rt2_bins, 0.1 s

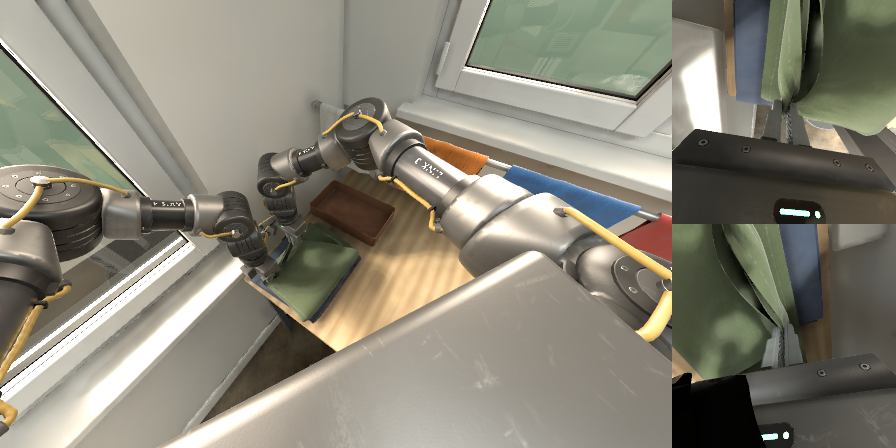R 556 -76 90, 0 0 -100, 87 50 0, 4. L 470 38 82, 0 0 -100, -86 -50 0, 9. Base. Head -25 53. Camera 118 -31 725, 55 -26 -79, -42 -91 0

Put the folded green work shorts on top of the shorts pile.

0 131 129 127 128 128 128 252 130 130 127 128 128 128 241 128 128 128 128 128
